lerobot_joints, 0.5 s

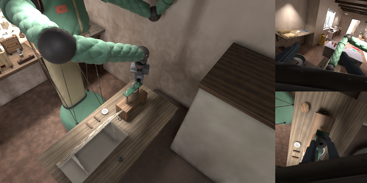R joints 99 16 -121 106 -89 60 -32, 660 75 271, 0 -1 -100, 87 50 -1, 28. L joints 47 44 9 109 -70 78 -20, 702 409 855, 41 -91 -7, -91 -42 0, 110. Torso joints 879. Camera 1096 -593 1084, -35 54 -76, 79 60 6
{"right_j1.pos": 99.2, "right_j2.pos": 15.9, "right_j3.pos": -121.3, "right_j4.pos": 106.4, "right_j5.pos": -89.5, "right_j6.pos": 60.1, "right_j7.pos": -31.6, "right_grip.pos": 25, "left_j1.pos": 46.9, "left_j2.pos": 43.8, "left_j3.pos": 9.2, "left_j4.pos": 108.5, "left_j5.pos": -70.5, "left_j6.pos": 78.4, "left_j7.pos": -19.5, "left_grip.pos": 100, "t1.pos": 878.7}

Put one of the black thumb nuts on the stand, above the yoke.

{"right_j1.pos": 98.8, "right_j2.pos": 15.7, "right_j3.pos": -121.5, "right_j4.pos": 106.1, "right_j5.pos": -90.0, "right_j6.pos": 59.8, "right_j7.pos": -31.5, "right_grip.pos": 0, "left_j1.pos": 46.9, "left_j2.pos": 43.8, "left_j3.pos": 9.2, "left_j4.pos": 108.5, "left_j5.pos": -70.4, "left_j6.pos": 78.4, "left_j7.pos": -19.5, "left_grip.pos": 100, "t1.pos": 878.7}
